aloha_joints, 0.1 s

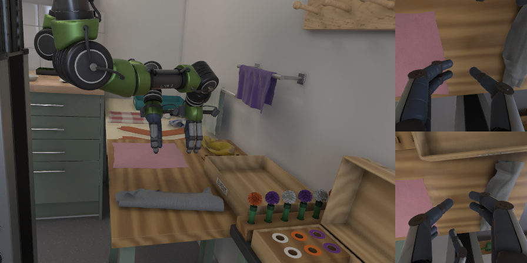R joints -26 2 90 34 -77 109, 432 10 126, 2 -6 -100, 5 -100 6, 29, tips 0 -24 146, 12 23 147, -12 23 147. L joints -20 -21 106 39 -73 91, 327 63 105, 13 -2 -99, -15 -99 0, 31, tips 0 24 146, 12 -24 147, -12 -23 147. Torso joints 794. Camera 199 -919 455, 25 93 -28, 97 -23 10
[-0.358, -0.359, 1.852, 0.683, -1.275, 1.595, 0.24, 0.000, 0.024, 0.146, 0.012, -0.024, 0.147, -0.012, -0.023, 0.147, -0.461, 0.027, 1.569, 0.588, -1.343, 1.908, 0.23, 0.000, -0.024, 0.146, 0.012, 0.023, 0.147, -0.012, 0.023, 0.147, 0.794]

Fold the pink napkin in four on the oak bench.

[-0.293, -0.343, 1.817, 0.611, -1.321, 1.424, 0.25, 0.000, 0.025, 0.146, 0.012, -0.024, 0.147, -0.012, -0.024, 0.147, -0.455, 0.030, 1.559, 0.613, -1.372, 1.836, 0.23, 0.000, -0.023, 0.146, 0.012, 0.023, 0.147, -0.012, 0.022, 0.147, 0.794]
